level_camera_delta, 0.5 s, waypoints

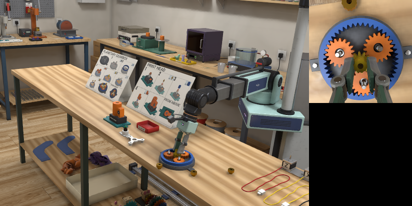R 137 648 1322, -27 95 -17, -54 0 84, 19. Base. Camera 707, 2 32 95, 100 -5 0

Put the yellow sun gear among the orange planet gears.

R500512500500501500482 B500500500
